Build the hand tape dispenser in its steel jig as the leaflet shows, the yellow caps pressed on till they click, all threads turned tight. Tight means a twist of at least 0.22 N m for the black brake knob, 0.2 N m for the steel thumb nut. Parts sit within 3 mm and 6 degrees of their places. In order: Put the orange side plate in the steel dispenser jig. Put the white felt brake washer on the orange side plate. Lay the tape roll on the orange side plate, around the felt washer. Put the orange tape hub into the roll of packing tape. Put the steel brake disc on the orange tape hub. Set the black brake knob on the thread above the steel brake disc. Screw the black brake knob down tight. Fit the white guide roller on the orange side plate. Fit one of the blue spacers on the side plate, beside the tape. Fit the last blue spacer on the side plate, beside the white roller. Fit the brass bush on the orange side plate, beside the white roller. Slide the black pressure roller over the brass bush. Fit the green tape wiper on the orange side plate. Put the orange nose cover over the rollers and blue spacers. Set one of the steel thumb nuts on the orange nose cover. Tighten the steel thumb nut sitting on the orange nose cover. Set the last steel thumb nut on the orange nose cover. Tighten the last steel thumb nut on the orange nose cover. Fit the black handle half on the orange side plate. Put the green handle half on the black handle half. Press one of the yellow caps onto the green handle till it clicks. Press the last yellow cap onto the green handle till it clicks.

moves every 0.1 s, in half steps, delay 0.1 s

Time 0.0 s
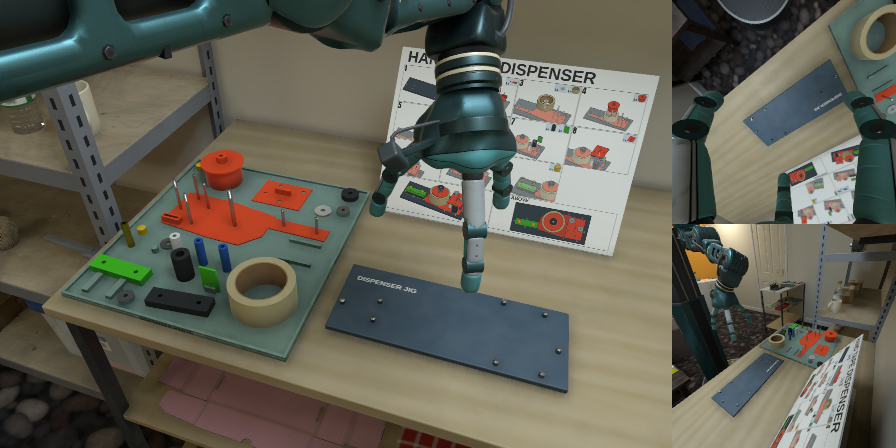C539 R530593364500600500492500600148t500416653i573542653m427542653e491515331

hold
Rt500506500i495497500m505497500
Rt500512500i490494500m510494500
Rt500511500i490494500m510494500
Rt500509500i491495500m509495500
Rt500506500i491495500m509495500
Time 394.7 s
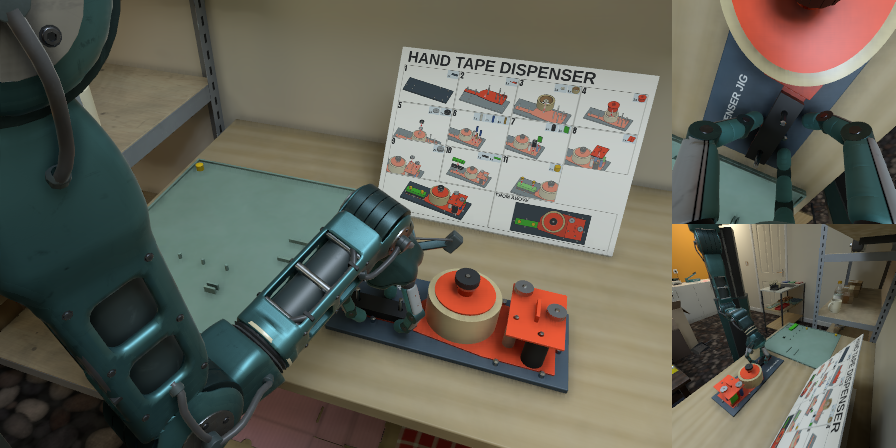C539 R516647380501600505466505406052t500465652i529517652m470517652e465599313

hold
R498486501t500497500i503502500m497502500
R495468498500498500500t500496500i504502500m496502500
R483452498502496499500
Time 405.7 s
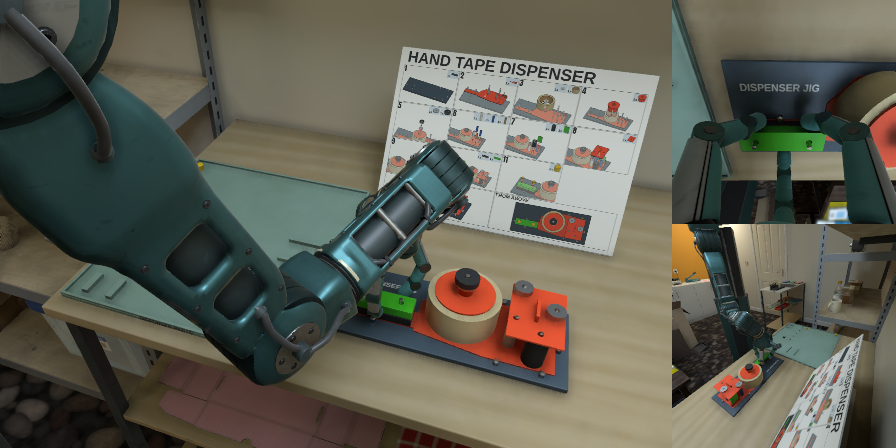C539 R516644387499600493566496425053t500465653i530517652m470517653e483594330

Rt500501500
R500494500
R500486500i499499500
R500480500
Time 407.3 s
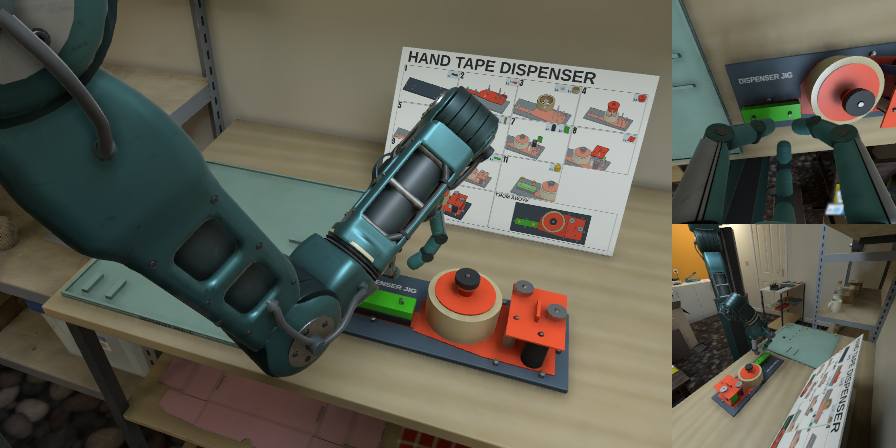C539 R522625384499600494551496414015t500483650i513508649m487508649e486592331

R582488446503568496500t500515493i483490489m517490489
R581500438502572495500t500499501i501500501m499500501
R579500434502572495500t500490505i511506506m489506506
R574500430503570496500
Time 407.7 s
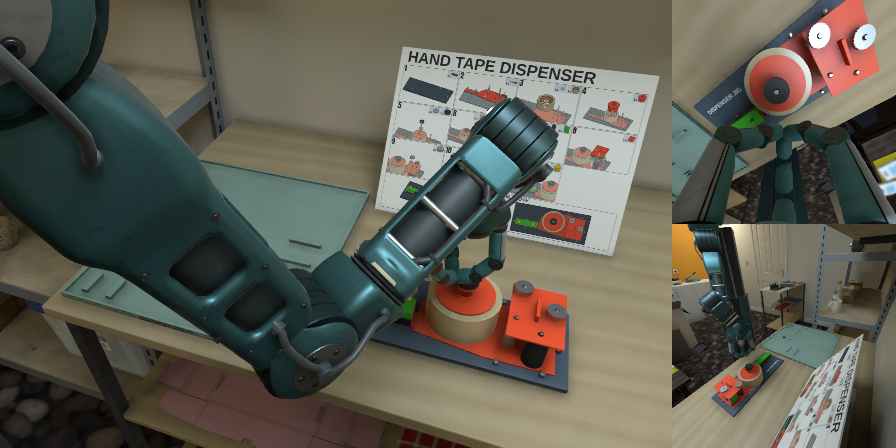C539 R539622372499600497504497400003t500488648i508504647m492505647e490593326

R571500425501570497500
R563502427501564497500
R555502433501558497500
R544500441501548497500
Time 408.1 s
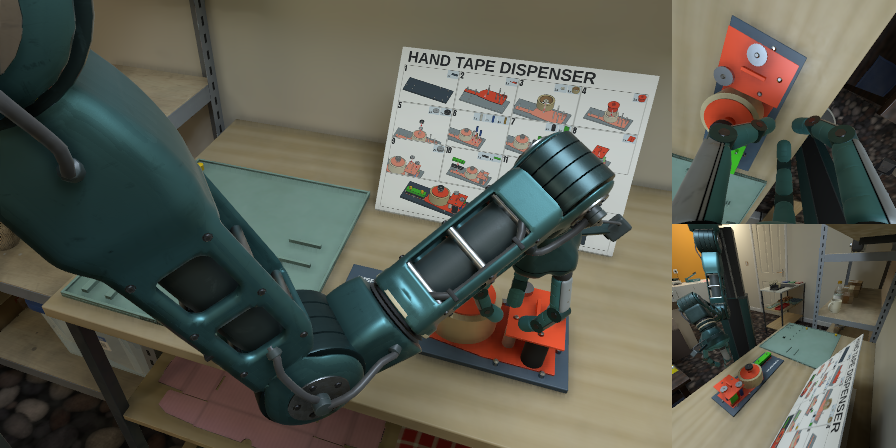C539 R554622357499600499456499410024t500479653i517510652m483510652e491593320

R533500451501540497500
R524500463499530498500
R516500474499520498500
R509500486
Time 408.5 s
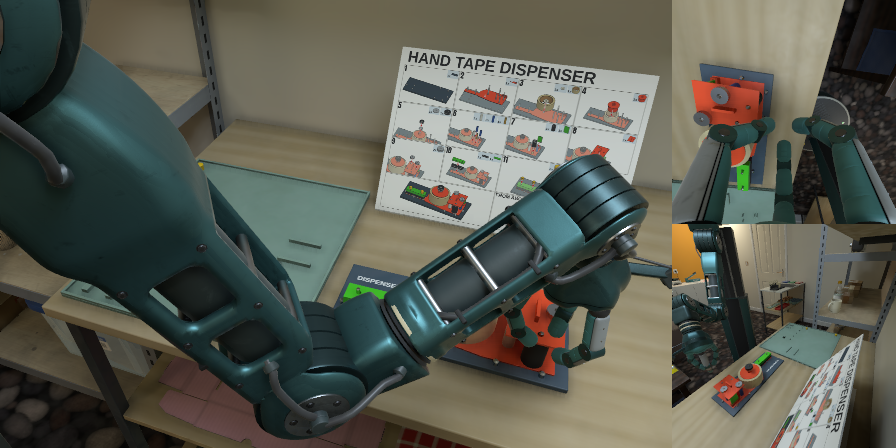C539 R561622347499600500433499426024t500479653i517510652m482510652e492593317

hold
hold
hold
B497500504
B487500516
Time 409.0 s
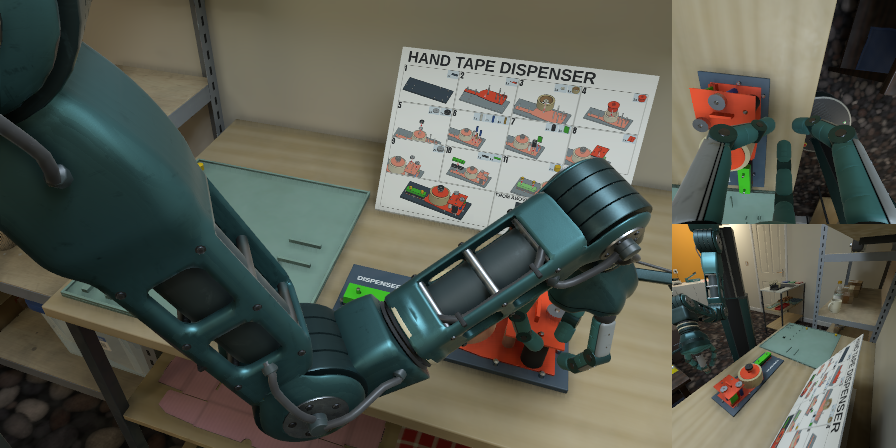C539 R561622346500600500432500427024t500479653i517510652m482510652e492593317

B473499533
R493496499 B460498550
B452497560
R491494499 B447497565
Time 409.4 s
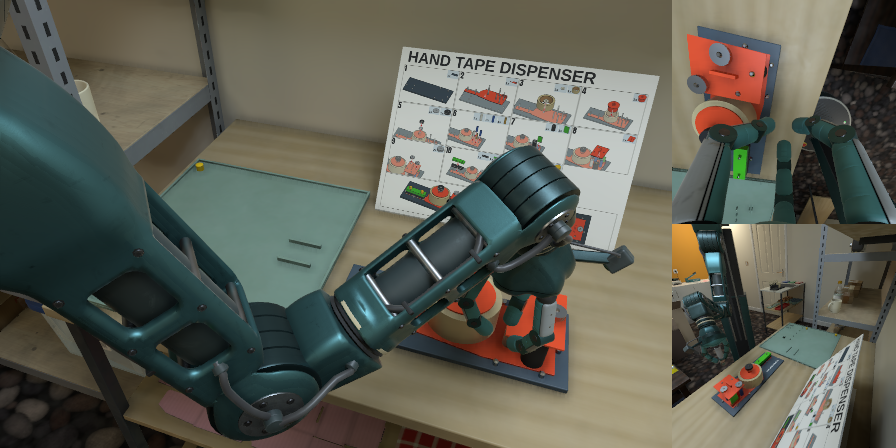C539 R545623354499600500440500420024t500479653i517510652m482510652e481593317

B447497565
B451497561
B459498552
B470499536
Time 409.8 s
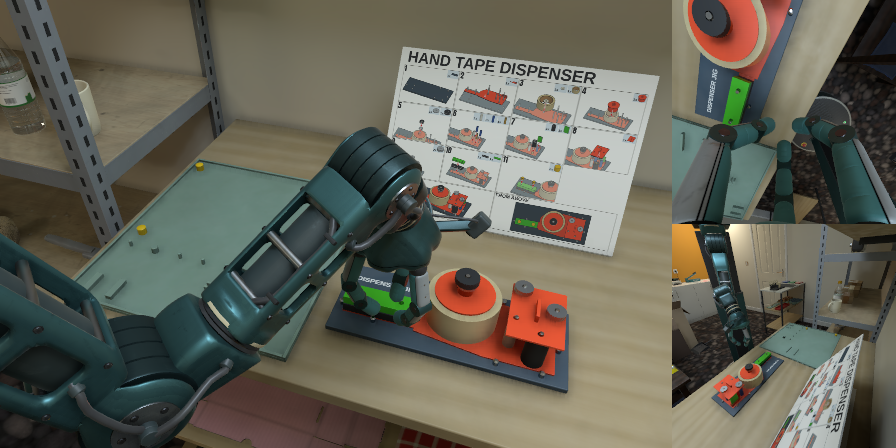C539 R512622362500600500456500410024t500479653i517510652m482510652e458593314

R504502501 B484499519
R506504501 B496500508
R508504501 B504500510
B507500521
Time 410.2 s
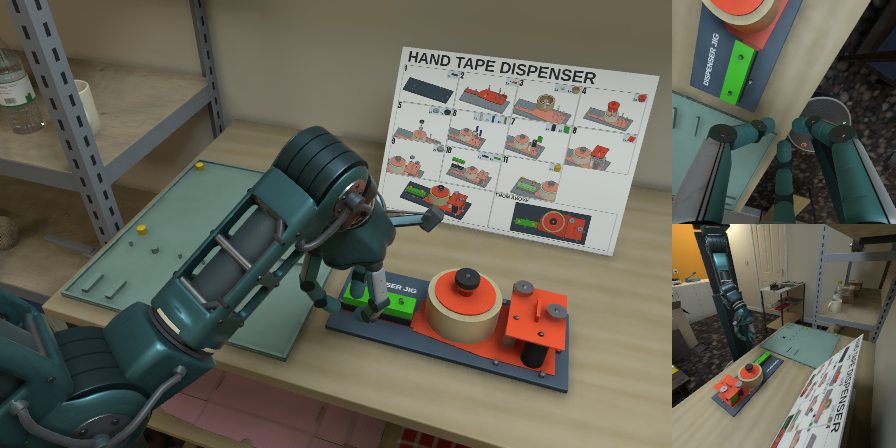C539 R504622362500600500461500408024t500479653i517510652m482510652e449593311

R500502502 B509500533
B510500544
R496498502 B512500553
R498500502 B514501560
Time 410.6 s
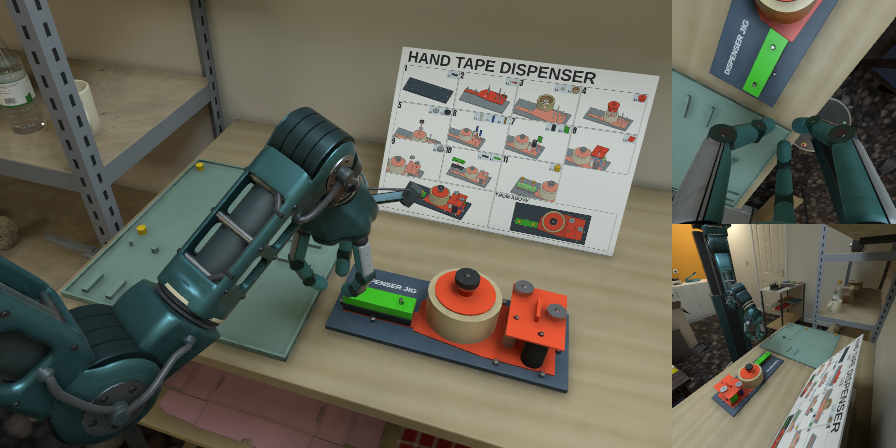C539 R498622375500600500471500404024t500479653i517510652m482510652e449593317

B517501567
B518501572
R500500502 B519501577
B520501581
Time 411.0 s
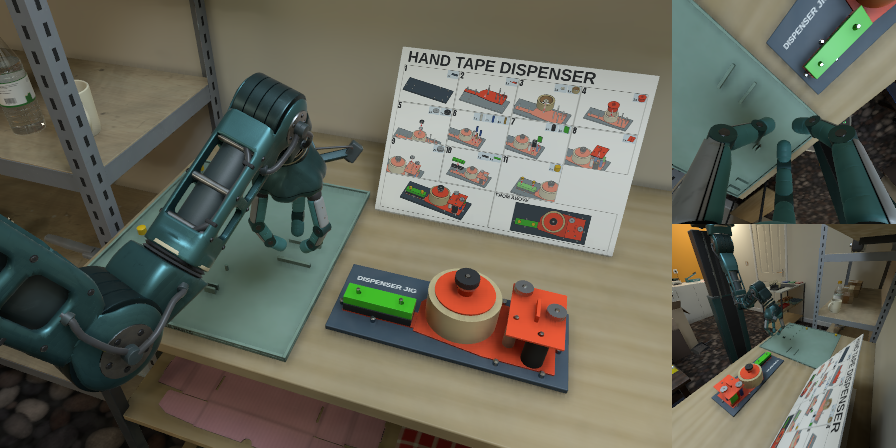C539 R482623396500600500490500400024t500479653i517510652m482510652e445593329

B521501583
B521501584
B520501584
B519501581
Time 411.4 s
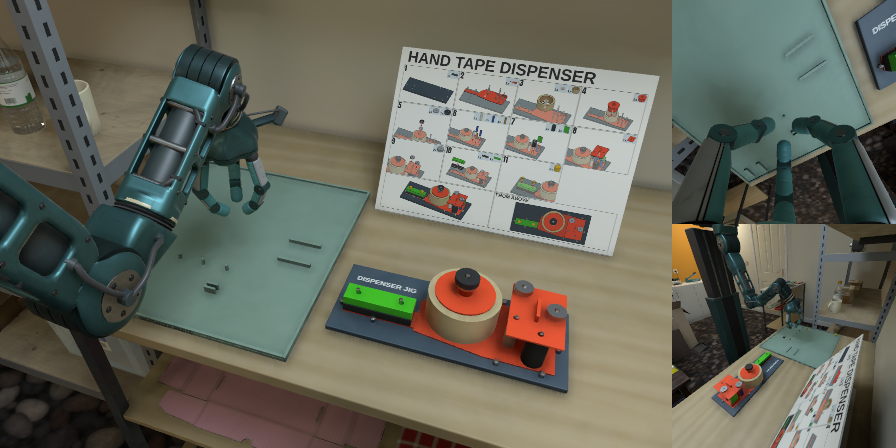C539 R453622419500600500517500402024t500479653i517510652m482510652e436593346

B519501576
B518501570
B516501564
B513501555
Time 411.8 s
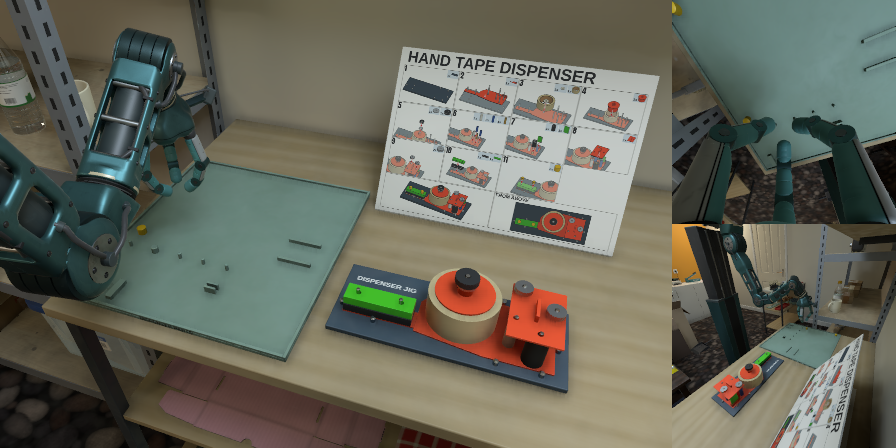C539 R431622430500600500535500406024t500479653i517510652m482510652e428593354

B511501546
B509501536
B507500525
R503500500 B504500514
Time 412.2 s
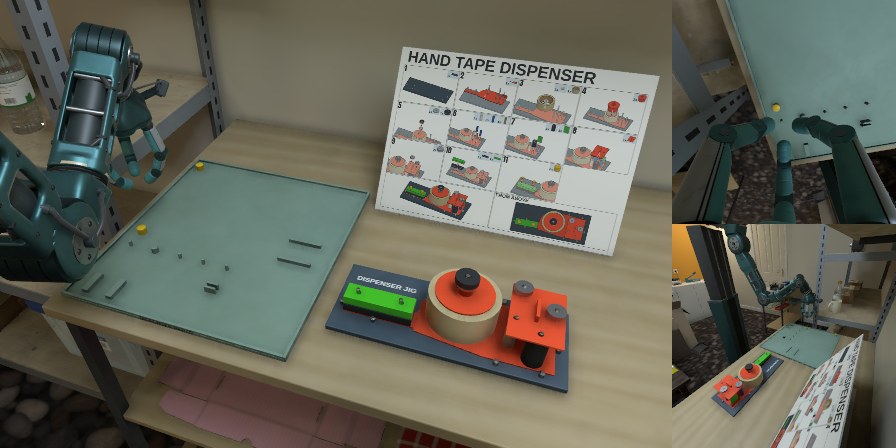C539 R415622434500600500547500412024t500479653i517510652m482510652e421593359

hold
hold
R501498499
hold
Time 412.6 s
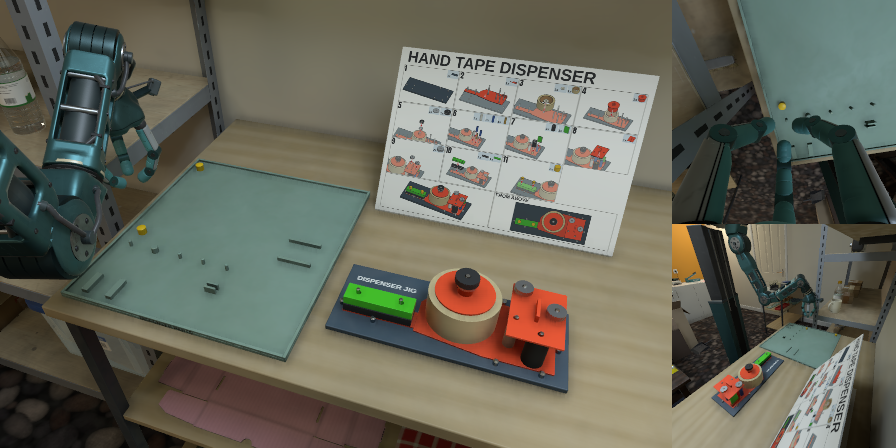C539 R413622435500600500548500413024t500479653i517510652m482510652e419593360

R500500500
hold
hold
hold
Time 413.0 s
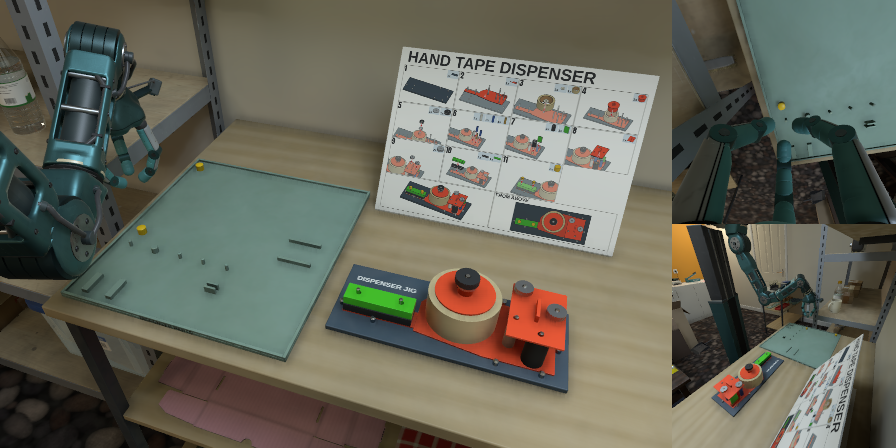C539 R413622435500600500548500412024t500479653i517510652m482510652e420593360

E499500
E489500
E467500
E436500
E404500
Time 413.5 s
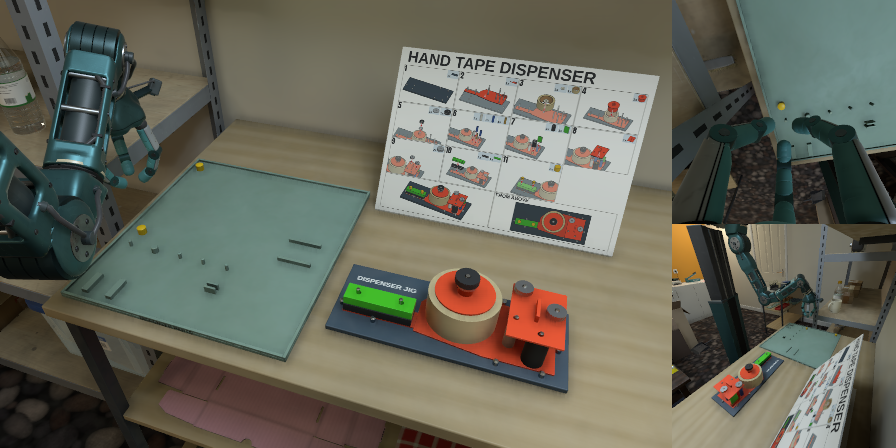C539 R413622435500600500548500412024t500479653i517510652m482510652e420593360

E376500
E355500
E342500
E340500
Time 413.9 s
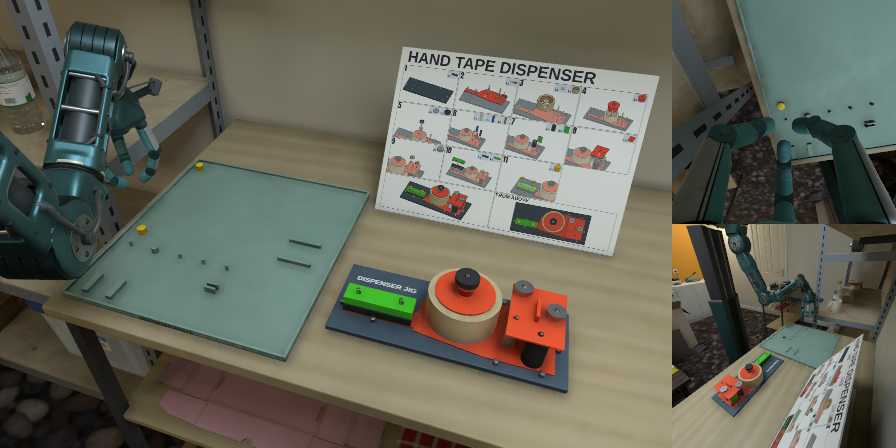C539 R413622435500600500548500412024t500479653i517510652m482510652e420593360

E347500
E365500
E390500
E422500
